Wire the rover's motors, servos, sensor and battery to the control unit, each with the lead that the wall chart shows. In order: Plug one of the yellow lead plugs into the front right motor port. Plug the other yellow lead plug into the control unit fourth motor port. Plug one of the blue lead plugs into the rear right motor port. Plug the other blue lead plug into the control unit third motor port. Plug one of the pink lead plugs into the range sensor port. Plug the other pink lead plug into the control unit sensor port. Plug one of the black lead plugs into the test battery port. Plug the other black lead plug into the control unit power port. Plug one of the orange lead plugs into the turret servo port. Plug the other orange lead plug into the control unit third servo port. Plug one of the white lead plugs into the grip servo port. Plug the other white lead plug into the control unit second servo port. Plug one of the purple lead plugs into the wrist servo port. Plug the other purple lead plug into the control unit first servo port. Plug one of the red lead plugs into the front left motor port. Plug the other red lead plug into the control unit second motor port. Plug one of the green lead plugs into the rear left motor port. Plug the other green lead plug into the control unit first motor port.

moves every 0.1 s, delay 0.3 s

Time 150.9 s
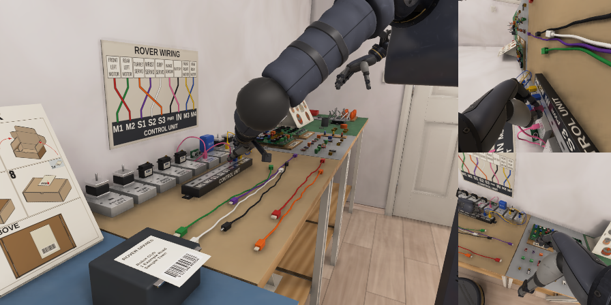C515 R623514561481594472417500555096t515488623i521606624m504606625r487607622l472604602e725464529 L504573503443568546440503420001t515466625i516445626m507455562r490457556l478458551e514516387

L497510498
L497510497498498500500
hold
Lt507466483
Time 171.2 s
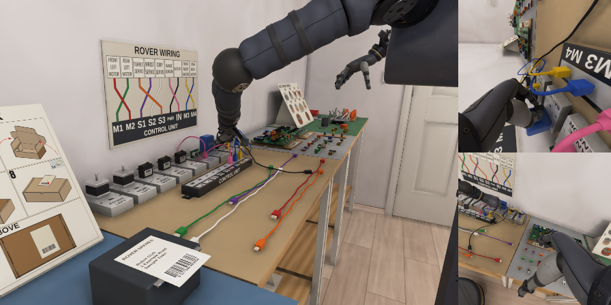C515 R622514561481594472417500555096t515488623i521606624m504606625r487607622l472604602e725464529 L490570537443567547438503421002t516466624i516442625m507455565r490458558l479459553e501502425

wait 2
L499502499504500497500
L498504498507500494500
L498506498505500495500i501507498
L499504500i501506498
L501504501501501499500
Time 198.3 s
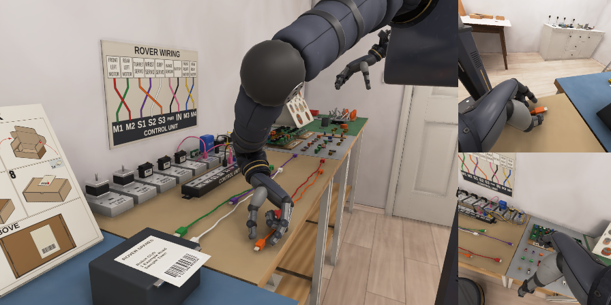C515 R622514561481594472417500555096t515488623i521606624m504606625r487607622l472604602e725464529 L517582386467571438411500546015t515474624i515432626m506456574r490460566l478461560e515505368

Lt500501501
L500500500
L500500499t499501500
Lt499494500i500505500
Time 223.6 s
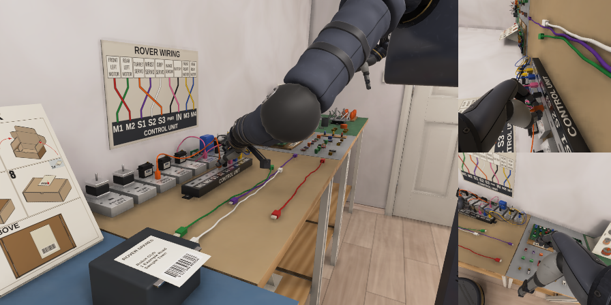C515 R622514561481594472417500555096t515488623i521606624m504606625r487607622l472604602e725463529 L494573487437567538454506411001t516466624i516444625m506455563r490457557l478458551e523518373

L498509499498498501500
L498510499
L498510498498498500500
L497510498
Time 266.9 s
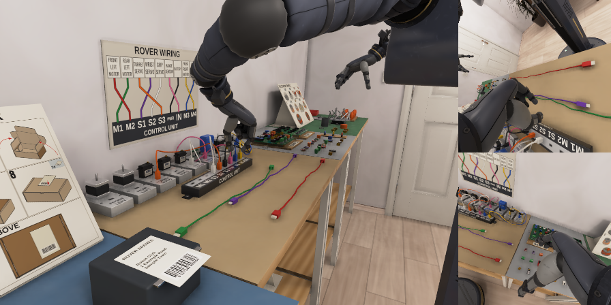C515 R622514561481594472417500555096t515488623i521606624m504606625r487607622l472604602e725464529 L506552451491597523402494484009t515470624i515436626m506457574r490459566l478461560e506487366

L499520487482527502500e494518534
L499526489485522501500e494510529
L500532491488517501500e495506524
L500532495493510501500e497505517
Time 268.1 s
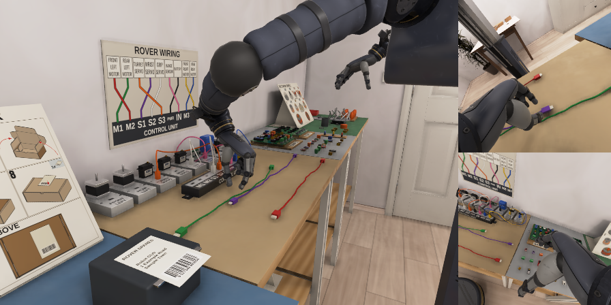C515 R622514561481594472417500555096t515488623i521606624m504606625r487607622l472604602e725464529 L505573439492598485412500548009t515470624i515436626m506457574r490459566l478461560e502501390

Le490482505
Le492484505
Le493485505
Le493486505
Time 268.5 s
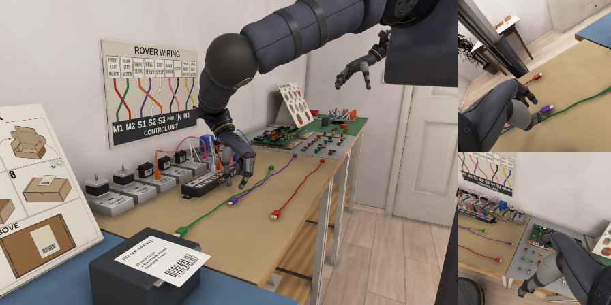C515 R622514561481594472417500555096t515488623i521606624m504606625r487607622l472604602e725464529 L505573440491598485412500548009t515470624i515436626m506457574r490459566l478461560e499496392

Le493486506
Le494486506
hold
hold
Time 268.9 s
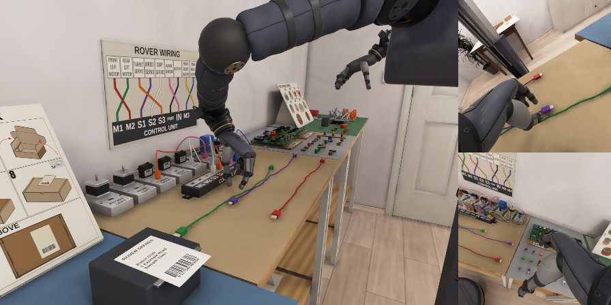C515 R622514561481594472417500555096t515488623i521606624m504606625r487607622l472604602e725464529 L505573440491598485412500548009t515470624i515436626m506457574r490459566l478461560e496490394

Le499497501
hold
hold
hold
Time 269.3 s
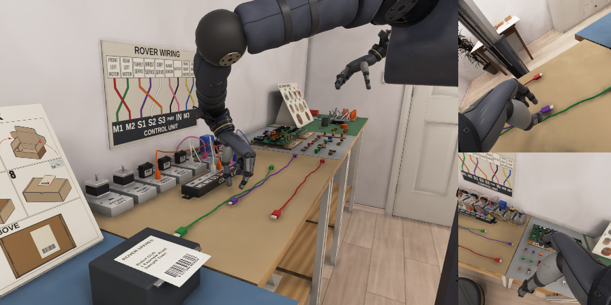C515 R622514561481594472417500555096t515488623i521606624m504606625r487607622l472604602e725464529 L505573440492598485412500548009t515470624i515436626m506457574r490459566l478461560e495488395

L501503500493501504500t500504500i499496500
L502506501485502509500
L502509502479503512500i500497500
L502510502476503514500
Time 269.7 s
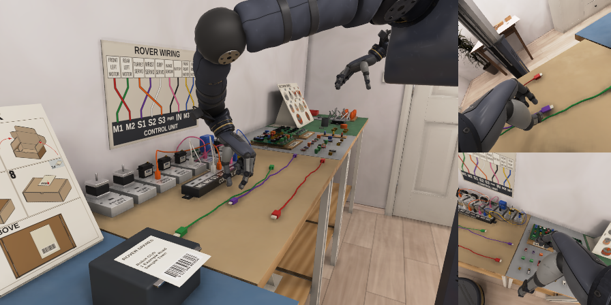C515 R622514561481594472417500555096t515488623i521606624m504606625r487607622l472604602e725464529 L505573439491598484412500548009t515470624i515435626m506457574r490459566l478461560e495487395

L502512502476503514500
L502513501479503513500
L502516499485502509500
L501517499490501506500
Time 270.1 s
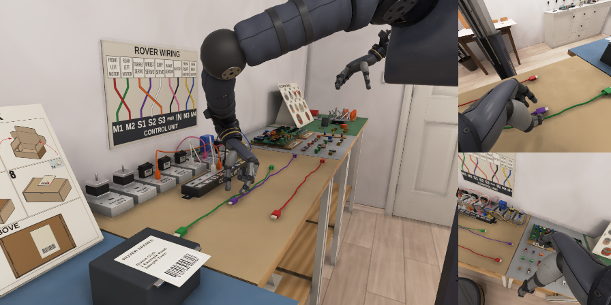C515 R622514561481594472417500555096t515488623i521606624m504606625r487607622l472604602e725464529 L505577439471583452414500552015t515474624i515432626m506457574r490459566l478461560e497497413

L500511499495501503500
hold
hold
Lt499501501
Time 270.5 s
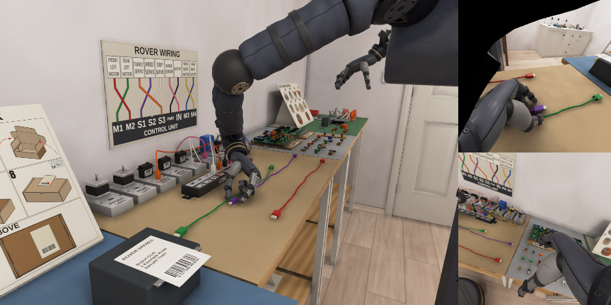C515 R622514561481594472417500555096t515488623i521606624m504606625r487607622l472604602e725464529 L505583439462571440416500554014t516474624i515432626m506457574r490459566l478461560e502504422

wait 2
Lt499496500i500505500
Lt500494500
Lt499494500i500506500
Lt499494500i500506500
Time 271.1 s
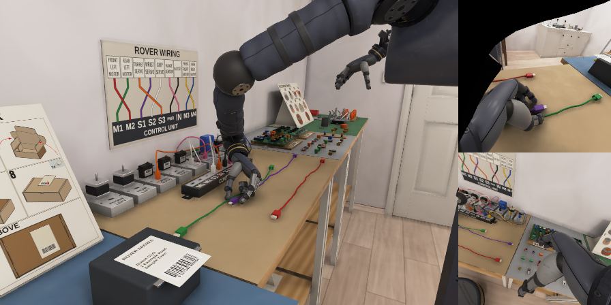C515 R623514561481594472417500555096t515488623i521606624m504606625r487607622l472604602e725464529 L505583439462571441416500554014t516474625i515432626m506457574r490459566l478461560e502503422

Lt499494500i501506500
Lt499494499i501506500
hold
Lt499492498i501508498m500500499l501500499
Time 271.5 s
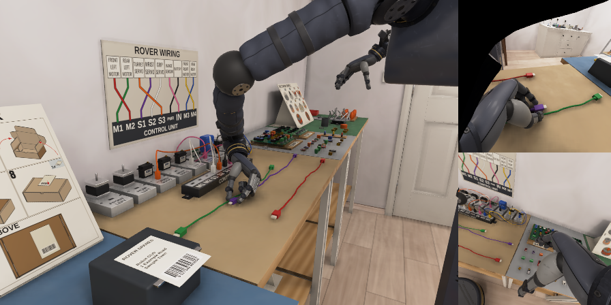C515 R622514561481594472417500555096t515488623i521606624m504606625r487607622l472604602e725464529 L505583438462571441416500554005t516468625i516440626m506457574r490459566l478461560e502503422

Lt500486496i502513495m500500497r500500497l501499498
Lt500482494i503517493l501500497
Lt500482494m500500497r500500497l501500497
Lm500500497r500500497
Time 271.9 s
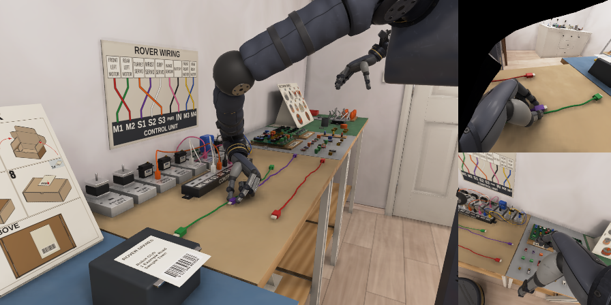C515 R622514561481594472417500555096t515488623i521606624m504606625r487607622l472604602e725464529 L505583438462571441416500554002t517466625i516442626m506457574r490459566l479461559e502503422

Lm500500497r500500497l500500498
Lm500500497r500500497l500500498
hold
Lm500500497r500499497l500499498
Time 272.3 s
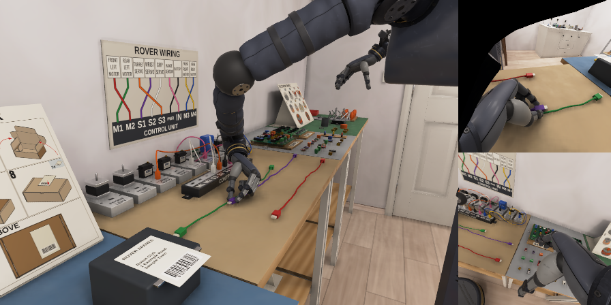C515 R622514561481594472417500555096t515488623i521606624m504606625r487607622l472604602e725464529 L505583438462571441416500554001t517466625i517443626m506457570r490459562l479461556e502503422

hold
Lm500500497l500499498
L500499500m500499498r499499498
L500494500e496493501
L500488500m500499499r500499499l500499499e493487500
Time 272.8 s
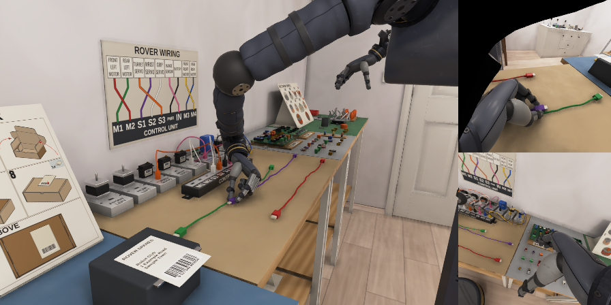C515 R622514561481594472417500555096t515488623i521606624m504606625r487607622l472604602e725464529 L505583438462571441416500554001t517466625i518443626m506457565r490459558l479460552e502503422

L499479500e490483498
L500475500e490481497
L500483500e493485498
L500494500e498495500
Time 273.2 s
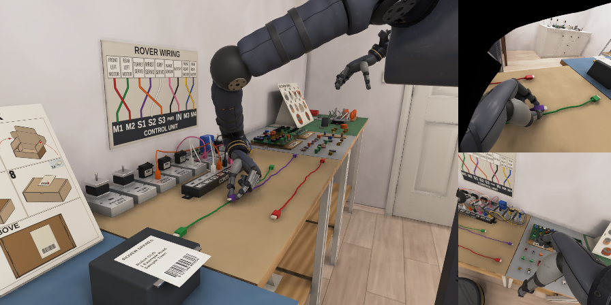C515 R622514561481594472417500555096t515488623i521606624m504606625r487607622l472604602e725464529 L505579438462571441416500554001t515465625i518443626m506455563r490458556l478459551e500501422

hold
hold
L500489500e496491499
L499476501501499500500e492480497
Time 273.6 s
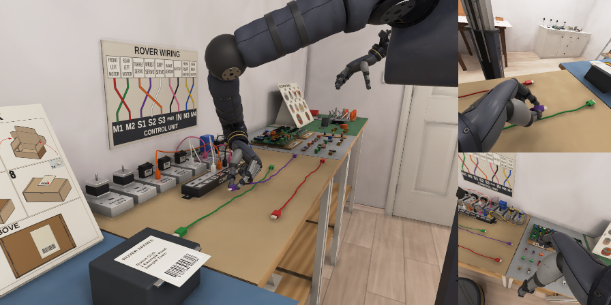C515 R622514561481594472417500555096t515488623i521606624m504606625r487607622l472604602e725464529 L505573438462571441416500554001t515465625i518443626m506455563r490458556l478459551e497495421

L493465505506494500500e489474487
L487460510512488498500e488471476
L480458515518482497500
L476458518522478497500
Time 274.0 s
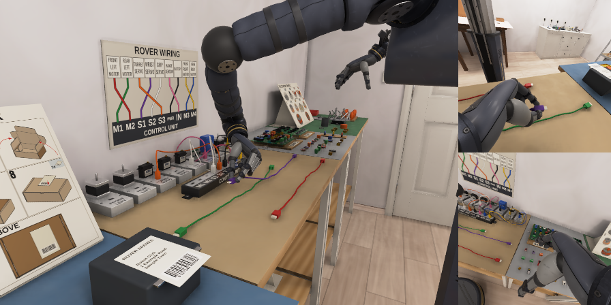C515 R622514561481594472417500555096t515488623i521606624m504606625r487607622l472604602e725464529 L504565439464573442414498551001t515465625i518443626m506455563r490458556l478459551e495488419

L475461519523477496500
L475465519524477496500
L475469519524477498500
L475472519524477499500
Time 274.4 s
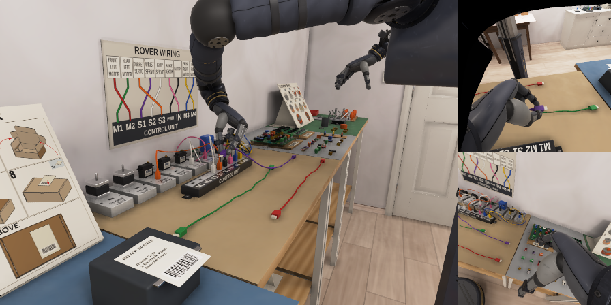C515 R622514561481594472417500555096t515488623i521606624m504606625r487607622l472604602e725464529 L496550446480587456404492526001t515465625i518443626m506455563r490458556l478459551e492479408

L476477518524477501500
L476482518524476503500
L477487519524476505500
L478492519524477507500
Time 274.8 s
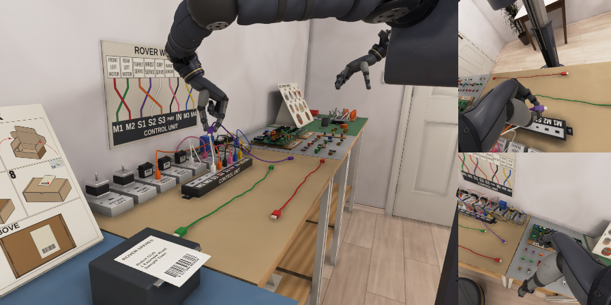C515 R622514561481594472417500555096t515488623i521606624m504606625r487607622l472604602e725464529 L485536457493599489401492485001t514465625i518443626m506455563r490458556l478459551e492472392

L480497519523477509500
L481503519522476510500
L481508520521476512500
L482513520521476513500
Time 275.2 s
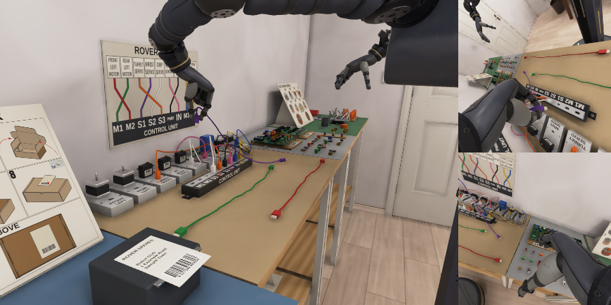C515 R622514561481594472417500555096t515488623i521606624m504606625r487607622l472604602e725464529 L475532466483597519414494450001t514465625i518443626m506455563r490458556l478459551e496469380

L482520520521477513500
L483526519520478512500
L489528514515484509500
L495529509508491506500
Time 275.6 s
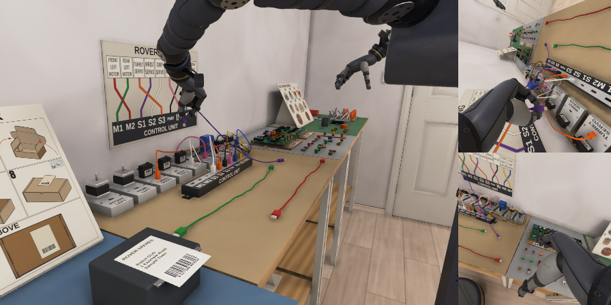C515 R622514561481594472417500555096t515488623i521606624m504606625r487607622l472604602e725464529 L466536475457583536437501422001t514465625i518443626m506455563r490458556l478459551e498468373

L497529506505494504500
L498528506505495503500
L498532503503496503500t504483494i501516494r499499499
L499538501
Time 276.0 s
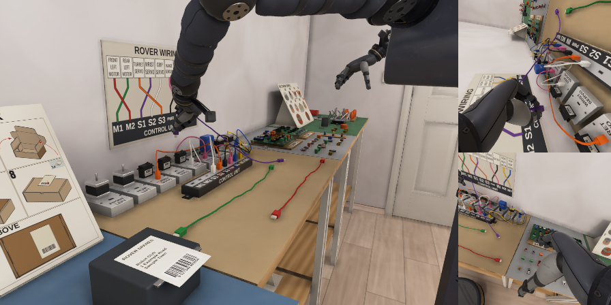C515 R622514561481594472417500555096t515488623i521606624m504606625r487607622l472604602e725464529 L461546480444573539450508414001t514465625i518443626m506455563r490458556l478459551e498472375

L500540500
L501534499
L500523500
L500513500
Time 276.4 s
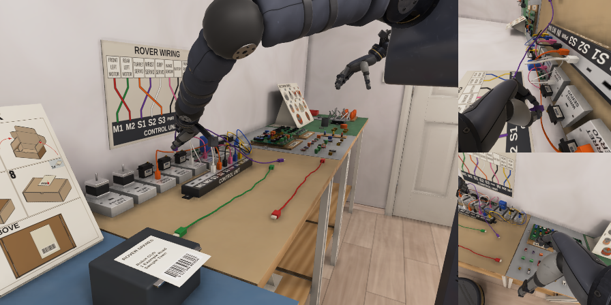C515 R622514561481594472417500555096t515488623i521606624m504606625r487607622l472604602e725464529 L460560481440570539454510412001t515465625i516443626m506455563r490457556l478459551e500486377

L501507500
L501502500
Lt501484495
hold
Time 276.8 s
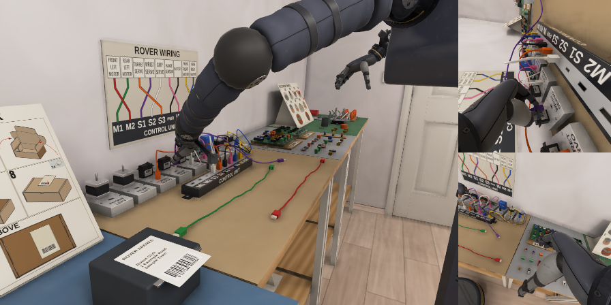C515 R622514561481594472417500555096t515488623i521606624m504606625r487607622l472604602e725464529 L460569481440569539454510412001t515465625i516442626m506455563r490457556l478459551e504497378

hold
hold
L500503500499500499500
L500505499497500498500
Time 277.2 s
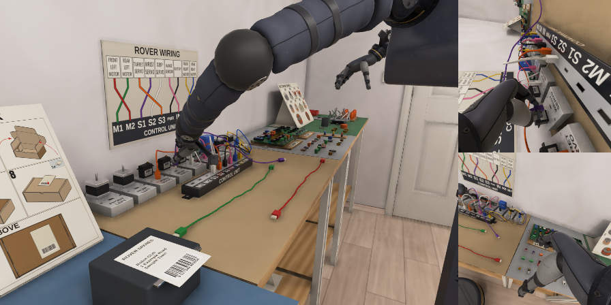C515 R622514561481594472417500555096t515488623i521606624m504606625r487607622l472604602e725464529 L460570481440569539454510412001t515465625i516443626m506455563r490457556l478459551e504498378

L500505499
L500504499
L501505500
L500503499502500499500
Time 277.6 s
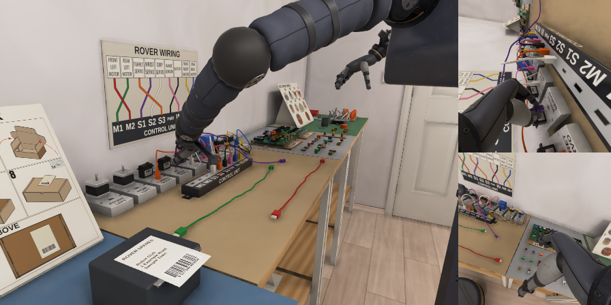C515 R622514561481594472417500555096t515488623i521606624m504606625r487607622l472604602e725464529 L460571481441571537454508411001t515465625i516443626m506455563r490457556l478459551e503497379

L500503499t500484495
L500504499501500499500
hold
hold
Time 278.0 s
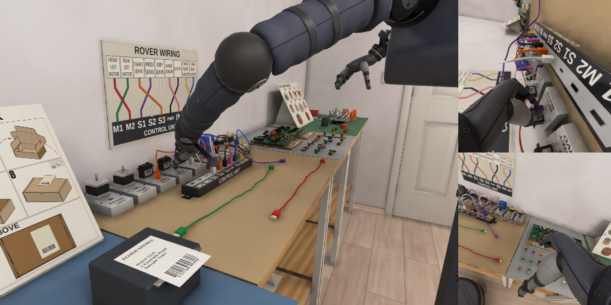C515 R622514561481594472417500555096t515488623i521606624m504606625r487607622l472604602e725464529 L460573480441571538454510412001t514465625i516442626m506455563r490457556l478459551e504499379

L499502499500500500500
hold
hold
L499503499501500500500
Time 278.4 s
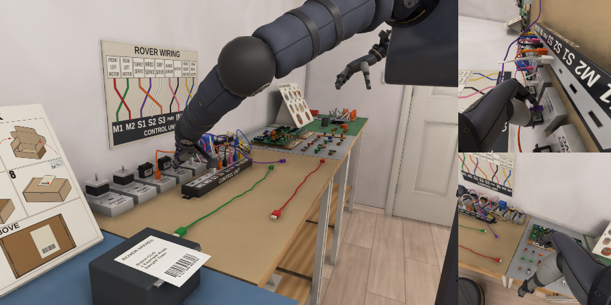C515 R623514561481594472417500555096t515488623i521606624m504606625r487607622l472604602e725464529 L461573480442571539454511412001t513465625i516442626m506455563r490457556l478459551e505501379

L499504499501499499500t504476491i505526488m500500501r500500501l500500501
L499505498501499499500t506465483i508536479
L498506498501499499500t506464482i508537478
L498506498501499499500m500500499l501500500
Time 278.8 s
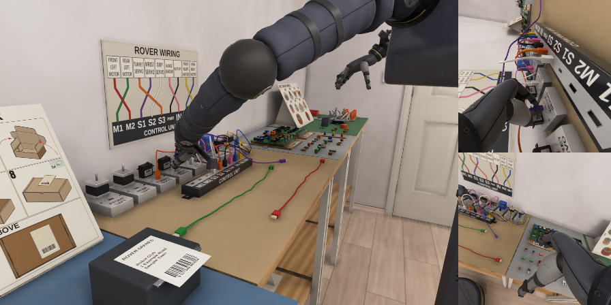C515 R623514561481594472417500555096t515488623i521606624m504606625r487607622l472604602e725464529 L461573480442571540455512412000t513464625i516442626m506455563r490457556l478459551e506502379

Li508537479r500500499
Lt508465483
hold
hold
